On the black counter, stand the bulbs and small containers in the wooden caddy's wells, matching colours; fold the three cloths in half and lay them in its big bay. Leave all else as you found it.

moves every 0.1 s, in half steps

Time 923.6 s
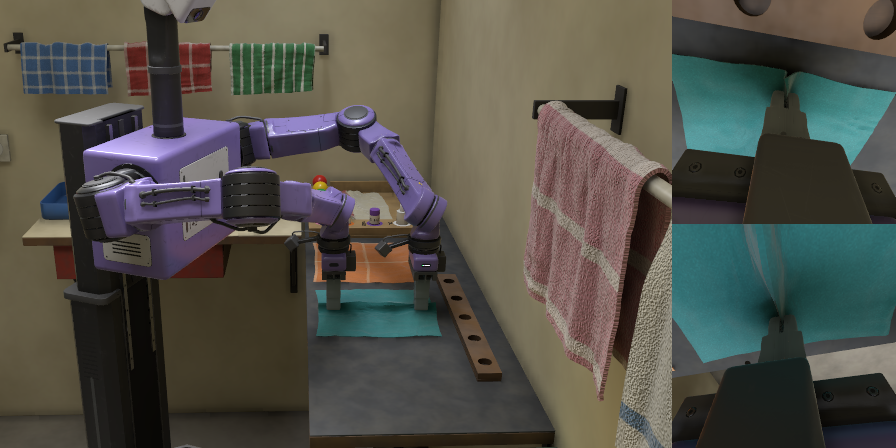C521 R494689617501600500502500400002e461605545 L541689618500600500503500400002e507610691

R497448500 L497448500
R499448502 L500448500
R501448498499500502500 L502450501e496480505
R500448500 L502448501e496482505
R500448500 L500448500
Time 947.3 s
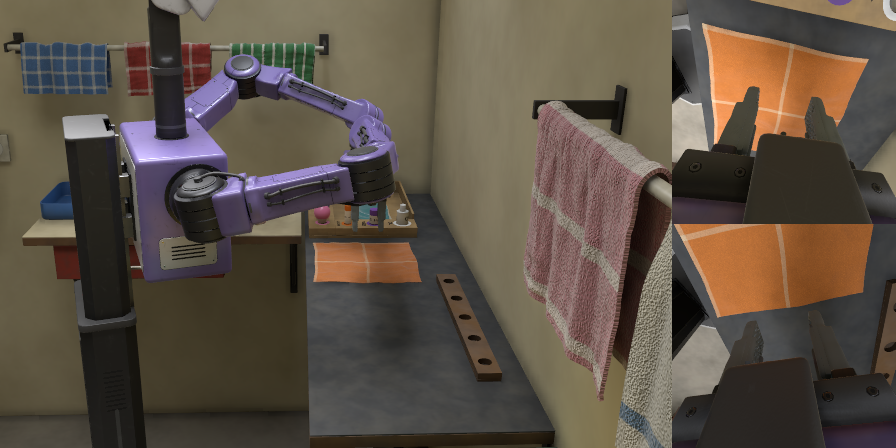C521 R514663663500600500600500504048e509605580 L512663710500600500600500504048e436588740

hold
hold
hold
hold
L502500501
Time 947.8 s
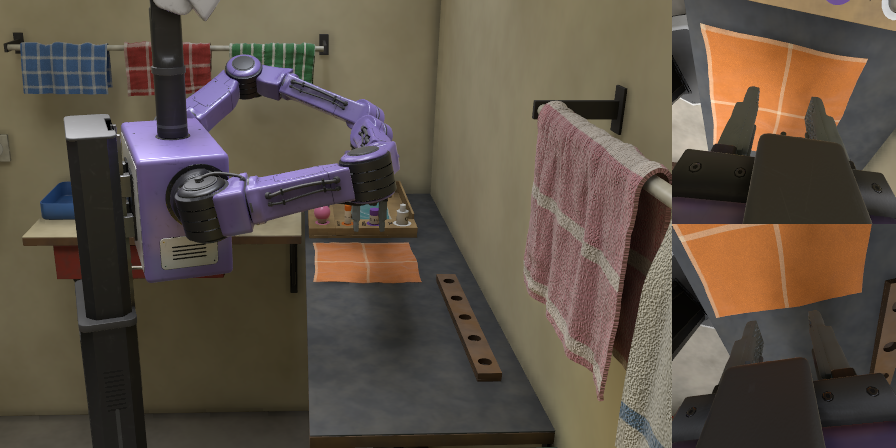C521 R514663663500600500600500503048e509605580 L512663710499600500600501504048e437588740

hold
hold
hold
hold
R500502500 L500502500 B500500500
R500512500 L500512500
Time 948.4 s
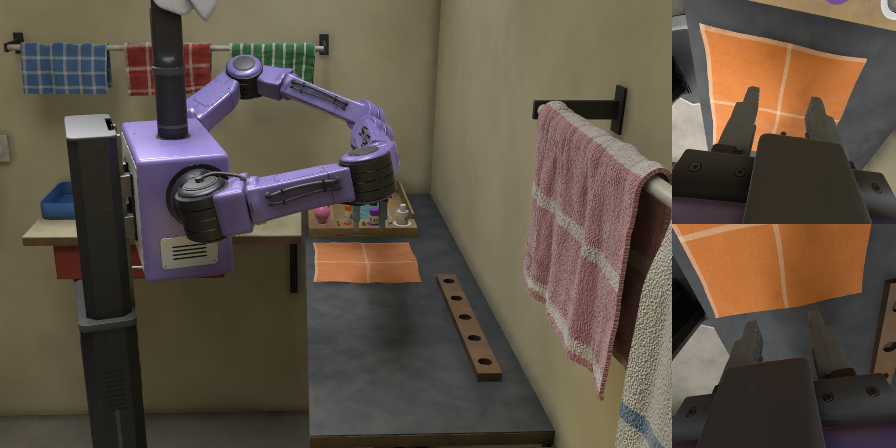C521 R514663663500600500600500503048e509605580 L513663710499600500600501504048e437588740

R498526499 L498526499
R498546499 L498546499
R500562497 L500562497
R500574497e506542499 L501574498e515532506
R500578497e506548499 L501578498e516536505
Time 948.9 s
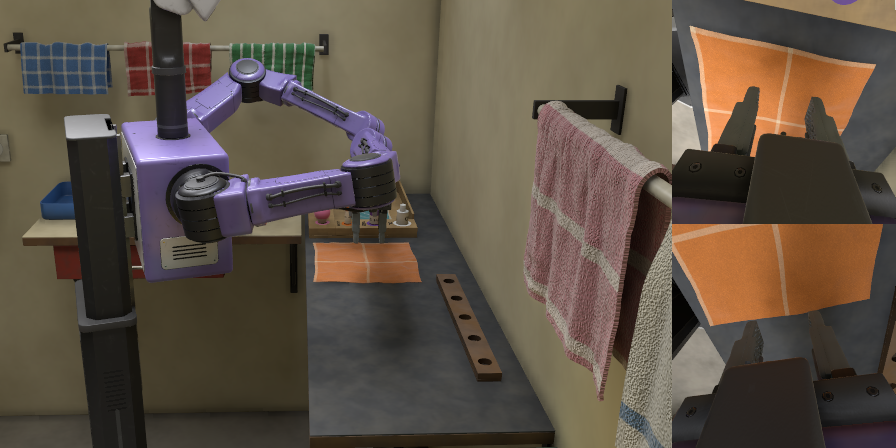C521 R514671663500600500600500503048e510609580 L513671709499600500600501504048e439591740

R500578497e504548501 L500580497e516538505
R498578499501498498500e503544502 L498578499e516534502
R498572499e502540501 L498570499e516532502
R498564499e502536501 L498562499
R501550498 L501550498
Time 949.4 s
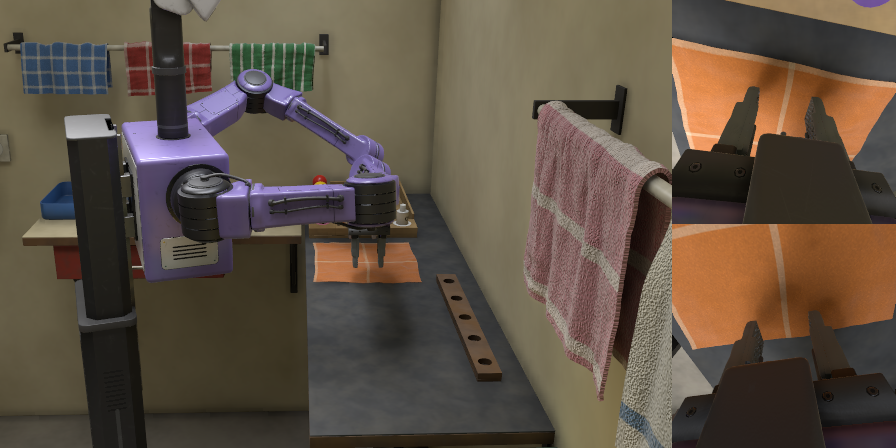C521 R514686663500600500600500504048e511618580 L512686709499600500600501504048e442598740

R501538498500500500500 L501538498
R500524500 L501522498
L498512499
hold
hold
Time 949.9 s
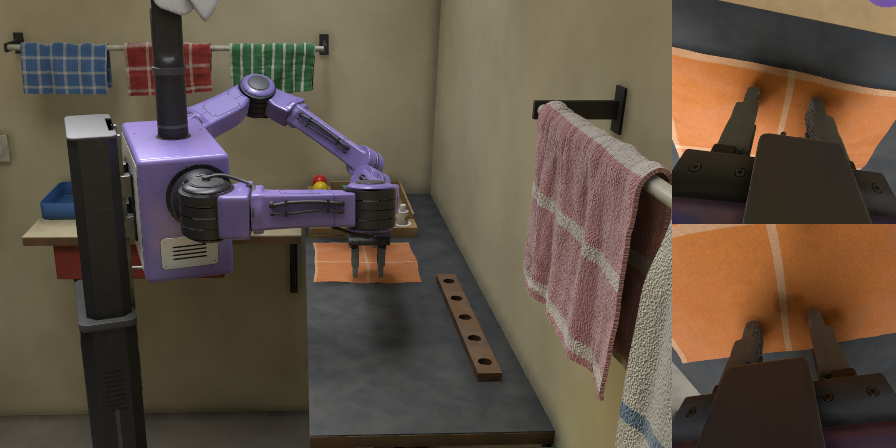C521 R514691663500600500600500504048e511621580 L513691709499600500600501504048e443600740

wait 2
L500500500
R500502500 L500504500
R500506500 L500506500
R500508500 L500508500
R501508498 L500508500
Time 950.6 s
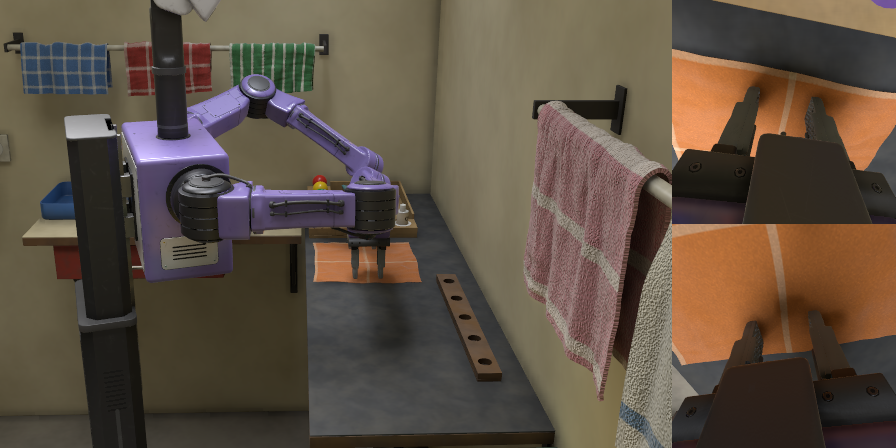C521 R514692663500600500600500504048e511621580 L512692709499600500600501504048e443601740

R501508498 L500508500
R498508499 L500510500
R500508500 L500510500
R500508500500500500493 L500510500500500500492
L500508500
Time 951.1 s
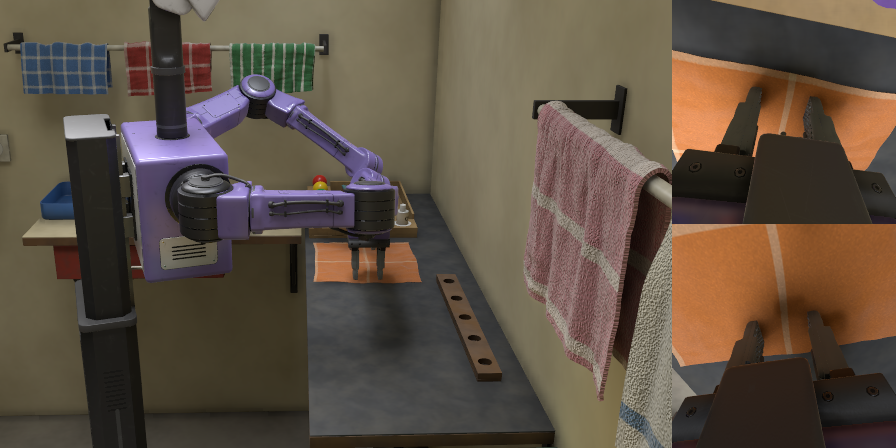C521 R514692663500600500600500504042e511621580 L512692709500600500600500504042e444601740

hold
L500506500
R503506500500500500494 L500506500499500502495
L500508500
hold
L500506500
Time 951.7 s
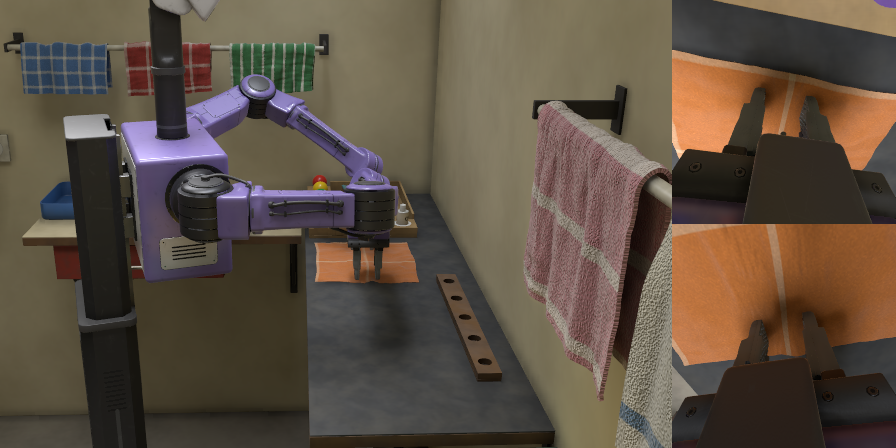C521 R514692663500600500600500504037e511621580 L512692709500600500600500504037e444601740

R503506500500500500494 L500506500500500500494
hold
L500508500
hold
R503506500500500500495 L500506500499500502494
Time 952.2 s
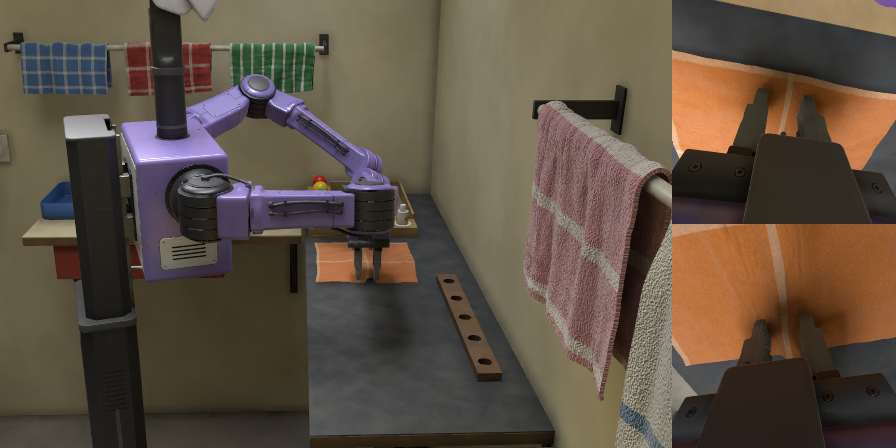C521 R514692663500600500600500504032e511621580 L512692709500600500600500503032e444601740

hold
hold
hold
R501506498500500500493 L500508500500500500495
hold
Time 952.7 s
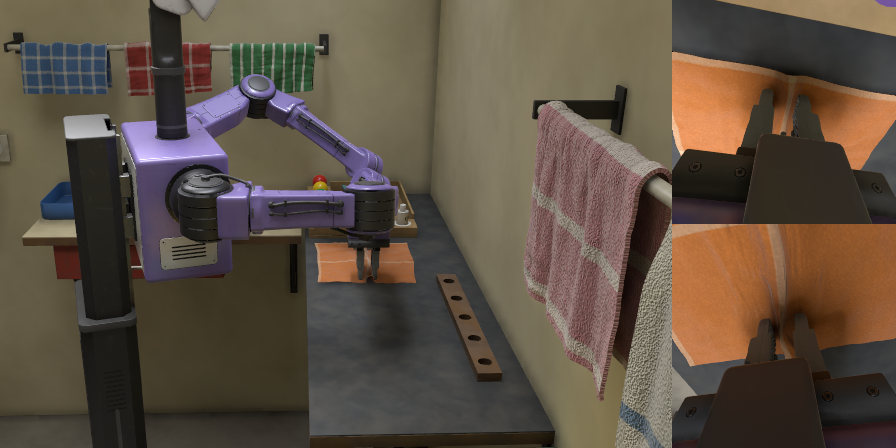C521 R514692663500600500600500504022e511621580 L512692709500600500600500503023e444601740

L500506500
hold
R503508500500500500495 L500506500499500502493
hold
R503506500
